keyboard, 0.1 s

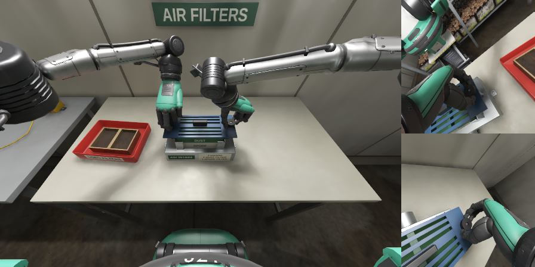R 107 332 334, 0 100 0, 85 0 53, 28, tips 15 24 125, 24 67 125, 6 67 125, -10 43 56, -22 42 51. L -110 331 333, -2 100 0, 7 0 100, 27, tips 15 -25 124, 24 -67 125, 6 -68 125, -10 -43 56, -22 -42 51. Base. Head 0 41. Camera 1273, 0 76 65, 100 0 0

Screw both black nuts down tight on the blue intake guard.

R> z4 thumb 0 -1 0 index 0 2 0 middle 0 1 0 L> z3 thumb 0 1 0 index 0 -2 0 middle 0 -1 0
